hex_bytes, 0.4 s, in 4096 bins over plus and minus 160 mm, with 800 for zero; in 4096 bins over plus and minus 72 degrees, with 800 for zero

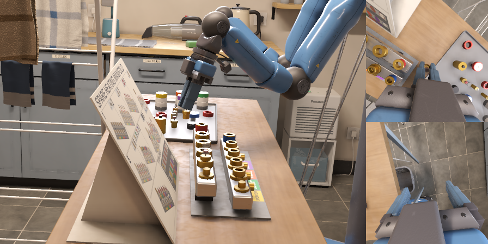R 92 385 2245, -34 94 1, 2 0 100, 94. L 25 354 1468, -31 94 -15, -43 0 91, 14. Base. Camera 1338, 1 27 96, 100 -5 0

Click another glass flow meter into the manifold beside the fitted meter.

8008008008008008000009AB3BF74B844803753FFF800800800
